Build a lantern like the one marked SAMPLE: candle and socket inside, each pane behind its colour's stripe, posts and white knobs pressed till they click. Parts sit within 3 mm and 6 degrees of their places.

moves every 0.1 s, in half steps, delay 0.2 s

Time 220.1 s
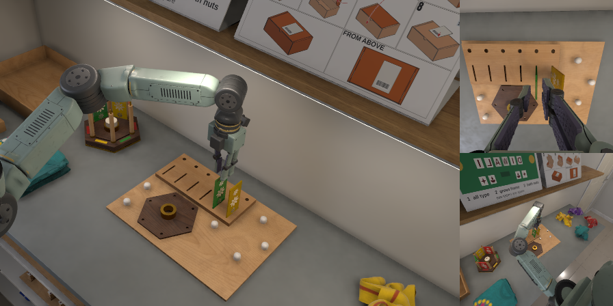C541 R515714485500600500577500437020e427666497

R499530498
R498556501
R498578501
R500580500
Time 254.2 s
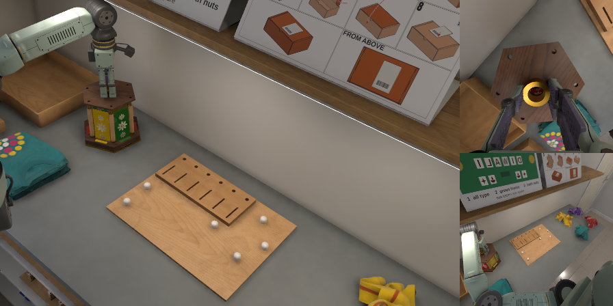C541 R426707562500600500516500401040e359668505

R500510500
R500510500
R500510500
R500510500
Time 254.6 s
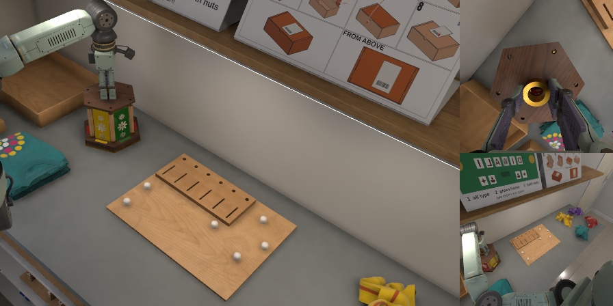C541 R426709562500600500513500401040e359669505

R500510500
R500510500
R500510500
hold
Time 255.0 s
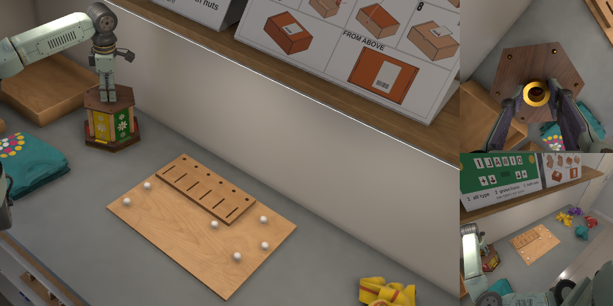C541 R426712562500600500513500401040e358670505

R500502500
hold
hold
R500502500500502500518
hold
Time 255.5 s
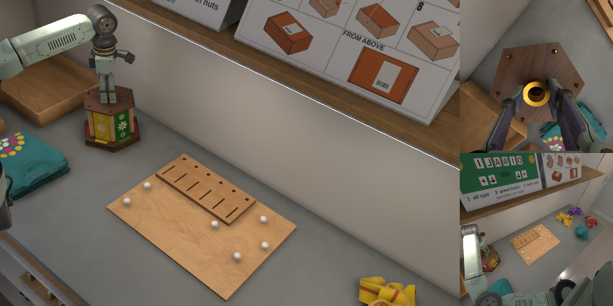C541 R426713562500600500513500401040e358671505

hold
hold
hold
hold
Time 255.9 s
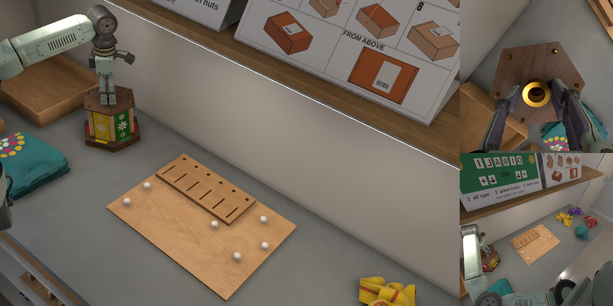C541 R426713562500600500512500401058e358671505

R500490500
R500474500
R502456495500498500500
R507444489
R517450471500498500478
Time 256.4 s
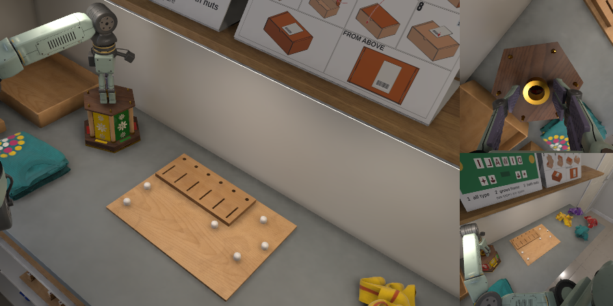C541 R426710562500600500512500401058e358670505

R531474449500498500500
R539504431499496503500
R549524417498496501500
R555536408500496500500
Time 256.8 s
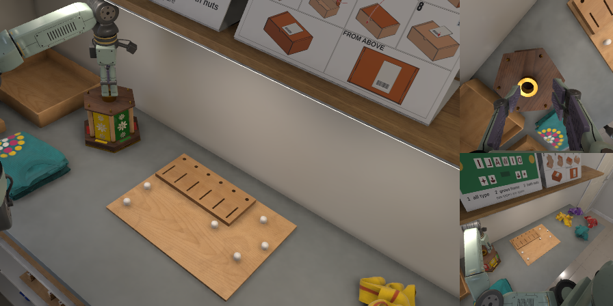C541 R429701556500600501514501401053e359665504

R556540406499494498500
R554538407497494499500
R556540406497494499500
R555540408498494501500
